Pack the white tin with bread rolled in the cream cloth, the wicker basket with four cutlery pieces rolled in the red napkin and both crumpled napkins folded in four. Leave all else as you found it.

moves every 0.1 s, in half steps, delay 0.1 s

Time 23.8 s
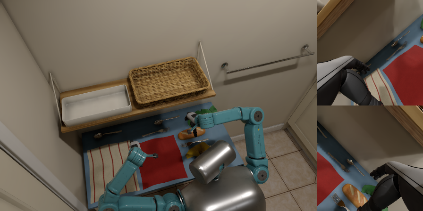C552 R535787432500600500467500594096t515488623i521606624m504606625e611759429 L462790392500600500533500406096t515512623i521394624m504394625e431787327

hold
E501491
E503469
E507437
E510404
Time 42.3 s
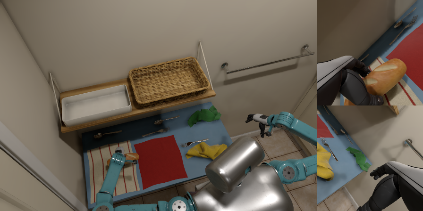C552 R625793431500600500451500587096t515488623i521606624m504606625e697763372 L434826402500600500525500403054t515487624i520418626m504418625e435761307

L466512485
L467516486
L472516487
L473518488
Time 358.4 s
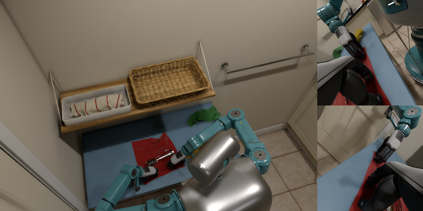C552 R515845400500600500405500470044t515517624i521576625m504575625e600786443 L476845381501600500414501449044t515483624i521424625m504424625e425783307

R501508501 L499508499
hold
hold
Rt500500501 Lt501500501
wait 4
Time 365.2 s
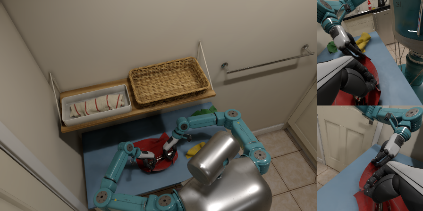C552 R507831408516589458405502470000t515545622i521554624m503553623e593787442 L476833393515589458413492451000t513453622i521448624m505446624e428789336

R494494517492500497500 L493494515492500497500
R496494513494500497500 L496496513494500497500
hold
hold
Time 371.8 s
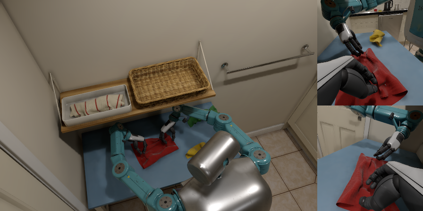C552 R505837440516589456405502470035t515522624i521572625m504572625e581788438 L461835420519585450413491452005t515463624i522444625m503443626e443788366

R496480513518500507500 L489486514523500509500t500508500i499491500m501492500
R494484514518500507500t500497500i500502500m500502500 L490488515523500509500t500503500i499497500m500497500
R493486513518500507500 L490488518524500507500t500507500i500493500m500493500
R490488513518500507500t500498500i500501500m500502500 L490490521524500507500t500504500i500496500m500497500
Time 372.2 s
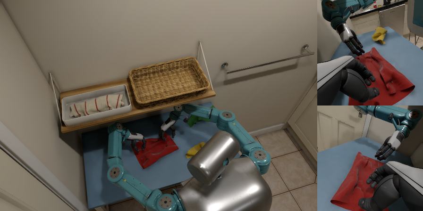C552 R503833443511594469405502470040t515519624i521574625m504574625e585785440 L459832424513593465413494450018t515470624i521436625m504436625e439787362

R489490514520500506500i500501500 L490492521523500509500t500509500i500492500m500492500
R489492514520500506500t500499500i500501500 L490492521523500509500t500504500i500497500m500497500
R487492513518500507500e506484506 L491494520521500507500t500508500i500493500m500493500
R487492513518500507500t500499500i500501500m500501500 L491496520521500507500t500503500i500497500m500497500
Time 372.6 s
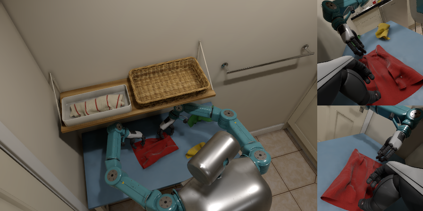C552 R501832447507598482405501470042t515518624i521575625m504576625e586782441 L457831429507598481414497450033t515477624i521429625m504429625e437786359

R486494511518500507500 L491496520521500507500t500506500i500494500m500494500e490494487
R489496508513500504500 L494496517517500506500
R496498504506500503500
R499500501
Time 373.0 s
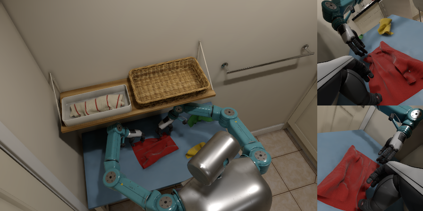C552 R498831449503600492405501470044t515518624i521576625m504577625e587781442 L455830432504600492414499450044t515482624i521424625m504424625e436786357

hold
hold
Rt501501500
R499500504501508499500i500499500m500499500 L497502503500502500500
R497500508504518499500 L497504506503504500500
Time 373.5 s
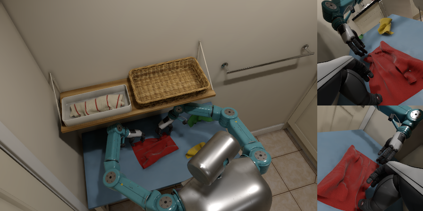C552 R498831449503600492404501472043t515518624i521576625m504577625e587780442 L455831433504600492413499450044t515483624i521423625m504424625e436786357

R496500510504522499500t500502500i500498500 L500504508504504501500
R496502510503522500500t499500500i500499500 L500504508504504501500
R496502510503524500500t500502500i500499500m500499500 L497504508504504501500
R497502511503524500500t500508499i500495499m500497499 L497504508504506501500
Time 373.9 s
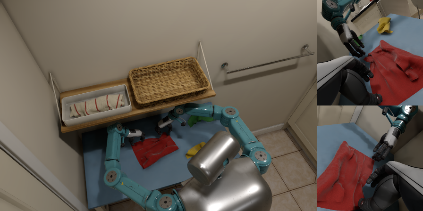C552 R497831451503600494401502488041t515519624i521574625m504576625e589779442 L455832434503600495412500453044t515483624i521423625m504424625e437786358

R496502510503522500500t500503500i500497500m500496500 L499506507
R494502511504522499500t500504500i500497500m500498500 L497506508504504501500
R494502511504524499500t500498500i500500501 L497506508504504501500
R496504510503524500500t500501500i500499500m500499500e500484503 L499506507504504501500
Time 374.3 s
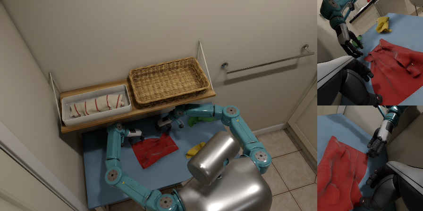C552 R496831454503600496400503505033t515524624i521571625m504572625e589777443 L454833436502600497410500456044t515483624i521423625m504424625e438787360

R497504508503524500500t500505499i500496499m500498500 L499506507501504501500
R496504510503524500500t500499500i500499500m500501500 L499508507501504501500
R494504508503522500500t500503500i500496500m500499500 L497508506501504501500
R496506510503522497500t500499500i500500501m500498500 L499508504503504500500
